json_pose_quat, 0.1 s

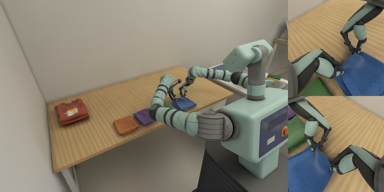R 598 -54 813, -49 27 -83, 87 25 -43, 0, tips 12 29 104, 18 40 105, 4 42 103. L 597 22 813, -49 -27 -83, -87 24 43, 4, tips 16 -26 105, 18 -42 105, 3 -44 103. Base. Camera -200 691 1523, 74 -38 -55, -48 -88 -4
{"right": {"position": [0.598, -0.054, 0.813], "rotation": [0.284, -0.609, -0.738, 0.054], "gripper": 0.000, "thumb": [0.012, 0.029, 0.104], "index": [0.018, 0.040, 0.105], "middle": [0.004, 0.042, 0.103]}, "left": {"position": [0.597, 0.022, 0.813], "rotation": [0.287, 0.613, -0.734, -0.055], "gripper": 0.004, "thumb": [0.016, -0.026, 0.105], "index": [0.018, -0.042, 0.105], "middle": [0.003, -0.044, 0.103]}, "base": [0.000, 0.000, 0.000]}

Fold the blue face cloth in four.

{"right": {"position": [0.610, -0.053, 0.812], "rotation": [0.282, -0.610, -0.739, 0.053], "thumb": [0.017, 0.064, 0.086], "index": [0.014, 0.017, 0.091], "middle": [0.004, 0.036, 0.100]}, "left": {"position": [0.609, 0.022, 0.813], "rotation": [0.285, 0.613, -0.735, -0.054], "gripper": 0.000, "thumb": [0.017, -0.063, 0.086], "index": [0.014, -0.016, 0.091], "middle": [0.004, -0.039, 0.100]}}
